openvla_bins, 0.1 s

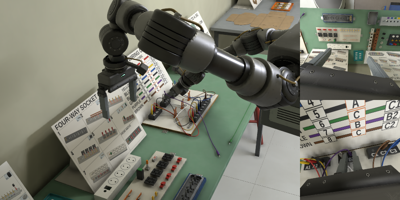R 89 -21 1946, -60 49 63, 44 -46 77, 15. L -89 16 1138, 5 87 49, -62 41 -67, 110. Base. Camera 998, -5 -87 -49

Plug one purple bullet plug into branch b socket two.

131 123 124 128 128 128 36 128 128 128 128 128 128 255 128 128 128
